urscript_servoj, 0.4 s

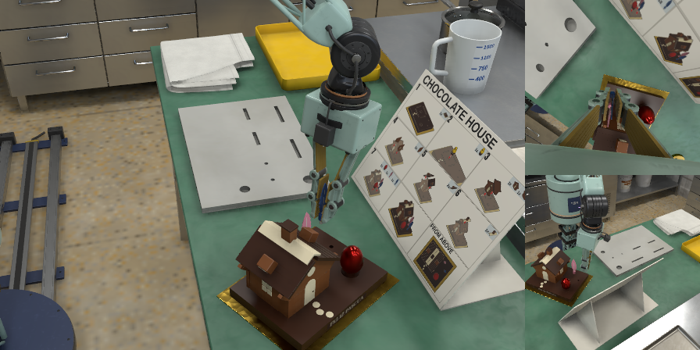R joints 20 52 81 -7 52 -55, 848 -338 91, -12 -6 -99, 63 -78 -3, 13. Torso joints 149. Camera 512 -1253 909, 18 78 -61, 97 -23 0
servoj([0.3525, 0.9161, 1.4134, -0.1292, 0.9072, -0.9516])
rq_move(237)
set_torso([0.149])

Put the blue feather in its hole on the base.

servoj([0.3873, 0.9627, 1.3406, -0.1450, 0.9329, -0.8485])
rq_move(243)
